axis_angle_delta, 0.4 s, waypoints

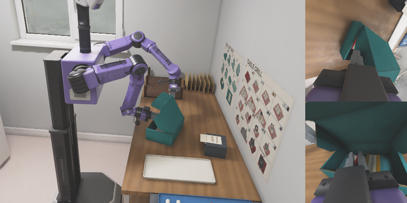R 492 -58 98, 98 -9 -16, -10 -99 -2, 15. L 568 52 140, -4 -47 -88, -8 -88 47, 0. Base. Camera 346 -1370 835, 6 90 -43, 100 -4 6

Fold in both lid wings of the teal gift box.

right position: -7.0 0.9 1.6; rotation: -0.12 -0.39 0.92 0.4; gripper: 0.7
left position: 3.6 1.4 4.0; rotation: 0.01 0.01 -1.00 5.8
